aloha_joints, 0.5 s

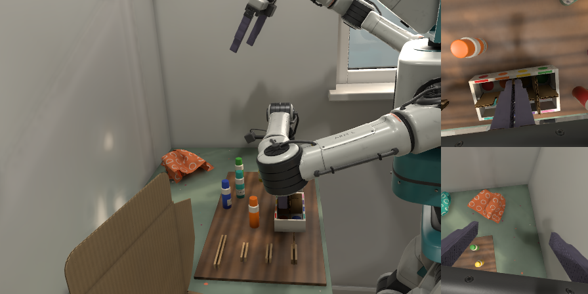R joints 118 26 -83 60 -94 95 -146, 641 -210 441, 50 0 -87, 0 -100 0, 128. L joints 73 32 -82 108 -103 94 -88, 407 104 53, -1 0 -100, 29 -96 -1, 3. Torso joints 351. Base. Camera 95 1050 631, 43 -82 -37, -90 -44 -7
[1.281, 0.555, -1.438, 1.886, -1.803, 1.632, -1.536, 0.02, 2.066, 0.459, -1.444, 1.054, -1.645, 1.661, -2.551, 1.00, 0.351, 0.000, 0.000, 0.000]

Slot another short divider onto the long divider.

[1.274, 0.555, -1.444, 1.884, -1.813, 1.624, -1.537, 0.11, 2.066, 0.458, -1.444, 1.053, -1.645, 1.661, -2.551, 1.00, 0.351, 0.000, 0.000, 0.000]
